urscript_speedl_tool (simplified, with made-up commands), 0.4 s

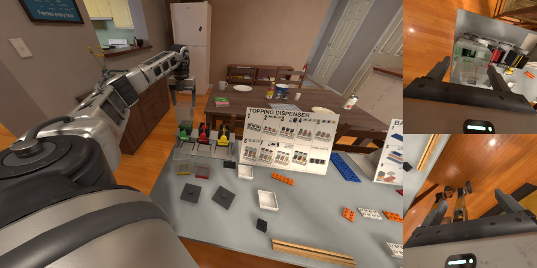R 347 319 -107, 0 100 0, 71 0 -71, 110. L -84 283 607, 1 100 1, 98 0 -18, 86. Base. Head 45 38. Camera 579, 0 61 79, 100 0 0

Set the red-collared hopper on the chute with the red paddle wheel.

right: speedl(in_tool([0.000, 0.000, 0.000, 0.00, 0.00, 0.00]), a=5)
right: rq_move(0)
left: speedl(in_tool([-0.039, 0.019, -0.094, -0.05, -0.05, -0.29]), a=5)
left: rq_move(56)
set_base([0.000, 0.000, 0.000])
set_head([0.00, 0.00])
